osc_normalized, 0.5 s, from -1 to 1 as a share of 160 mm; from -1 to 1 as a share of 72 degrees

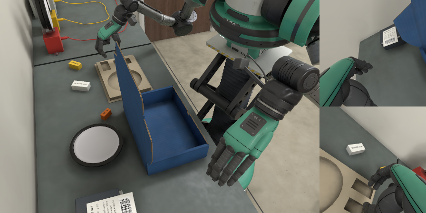R 392 -383 76, 0 0 -100, 95 -32 0, 34, tips 15 22 124, 23 71 125, 6 72 125, -10 40 66, -21 39 60. L 493 311 203, 0 0 -100, -100 0 0, 96, tips 15 12 123, 21 -106 124, 4 -106 125, -12 -107 122, -28 -104 102. Base. Camera 814 445 687, -45 -53 -72, -77 64 1

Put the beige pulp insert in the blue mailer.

[0.009, 0.017, -0.154, 0.000, 0.000, 0.000, 0.29, 0.000, 0.000, 0.000, 0.000, 0.000, 0.000, 0.000, 0.000, 0.000, 0.000, 0.000, 0.000, 0.000, 0.000, 0.000, 0.000, 0.000, 0.000, 0.000, 0.000, 0.000, -1.00, 0.000, 0.000, 0.000, 0.000, 0.000, 0.000, 0.000, 0.000, 0.000, 0.000, 0.000, 0.000, 0.000, 0.000, 0.000, 0.000, 0.000, 0.000]
